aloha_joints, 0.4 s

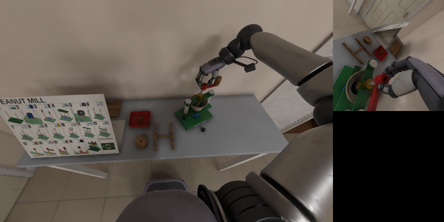R joints 133 53 52 80 -31 -80 -71, 492 -196 246, 0 0 -100, 2 100 0, 15, tips 12 24 104, 20 53 105, 5 51 105, -8 36 47. Torso joints 758. Base. Head -4 54. Camera 124 -7 571, 59 -4 -81, -7 -100 0
[2.325, 0.917, 0.907, 1.405, -0.533, -1.393, -1.243, 0.18, 0.012, 0.024, 0.104, 0.020, 0.053, 0.105, 0.005, 0.051, 0.105, -0.008, 0.036, 0.047, 0.758, 0.000, 0.000, 0.000, -0.066, 0.942]

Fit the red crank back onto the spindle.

[2.314, 0.920, 0.935, 1.414, -0.566, -1.400, -1.279, 0.00, 0.014, 0.041, 0.099, 0.018, 0.042, 0.102, 0.005, 0.044, 0.102, -0.008, 0.036, 0.047, 0.757, 0.000, 0.000, 0.000, -0.066, 0.942]
